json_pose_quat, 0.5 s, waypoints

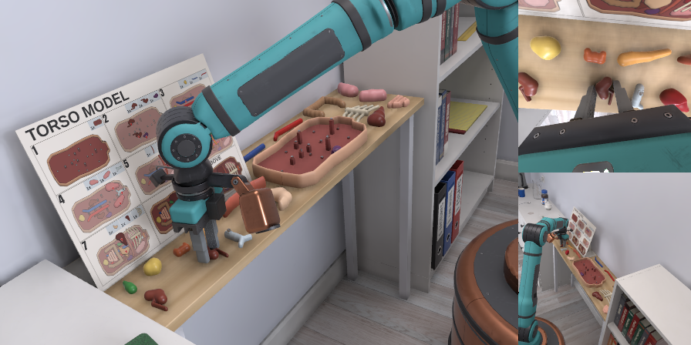R 760 379 764, 0 0 -100, -8 -100 0, 32. Camera 411 1032 1292, 29 -83 -47, -96 -26 -13
{"arm": {"position": [0.760, 0.379, 0.764], "rotation": [0.001, 0.999, -0.042, 0.002], "gripper": 0.032}}

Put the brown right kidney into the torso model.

{"arm": {"position": [0.760, 0.379, 0.768], "rotation": [-0.001, 0.999, -0.046, 0.003], "gripper": 0.027}}
